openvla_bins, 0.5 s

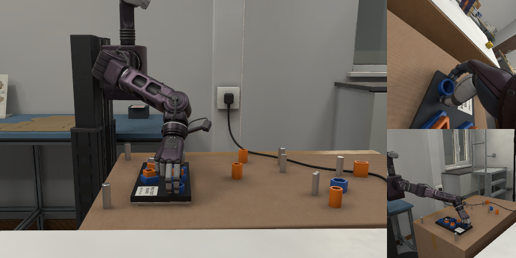R -43 134 820, -1 98 19, -15 19 -97, 46, tips 13 9 105, 20 68 105, 6 68 105, -8 34 52, -19 34 47. Base. Camera 321, 1 -98 -19

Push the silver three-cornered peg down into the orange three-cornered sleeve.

161 77 142 129 88 120 146 128 128 128 128 128 128 128 128 128 128 128 130 128 127 129 128 128 128
